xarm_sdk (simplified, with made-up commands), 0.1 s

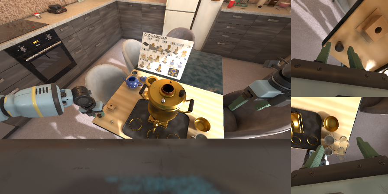R 331 -383 1053, 0 -1 -100, 0 -100 1, 88. L 415 299 805, 1 1 -100, 10 -99 -1, 45. Base. Head 0 54. Camera 146 0 1376, 58 0 -81, 0 -100 0
right.set_servo_cartesian([330.9, -383.3, 1052.5, 179.7, 0.1, -0.1])
right.set_gripper_position(680)
left.set_servo_cartesian([414.6, 298.8, 805.2, -179.6, -0.6, 5.9])
left.set_gripper_position(347)
base.move(0.0, 0.0, 0.0)
head.move(-0.1, 54.4)

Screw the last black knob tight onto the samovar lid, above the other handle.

right.set_servo_cartesian([330.7, -383.3, 1052.9, 179.7, 0.1, -0.1])
left.set_servo_cartesian([414.6, 299.3, 802.7, -179.6, -0.6, 5.9])
base.move(-0.2, 0.0, 0.0)
